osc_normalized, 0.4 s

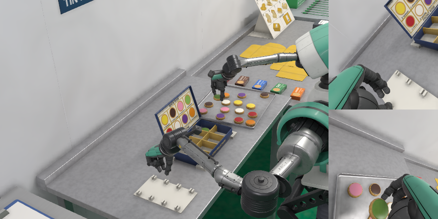R 579 -253 98, 1 0 -100, 84 -54 0, 25, tips 15 18 124, 15 73 125, 6 44 67, -9 41 59, -21 40 54. L 485 359 130, 0 -1 -100, -93 36 0, 14, tips 15 -32 124, 23 -62 126, 7 -61 125, -10 -40 66, -21 -39 59. Base. Camera -230 1365 1089, 49 -71 -50, -84 -53 -7

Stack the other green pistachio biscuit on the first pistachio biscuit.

[-0.089, 0.605, 0.078, -0.007, -0.004, -0.118, 0.78, 0.010, 0.006, -0.005, 0.000, 0.000, 0.000, 0.000, 0.000, 0.000, 0.000, 0.000, 0.000, -0.003, 0.006, -0.004, 0.000, 0.000, 0.000, 0.000, 0.000, 0.000, 0.71, 0.000, 0.000, 0.000, 0.000, 0.000, 0.000, 0.000, 0.000, 0.000, 0.000, 0.000, 0.000, 0.000, 0.000, 0.000, 0.000, 0.000, 0.000]
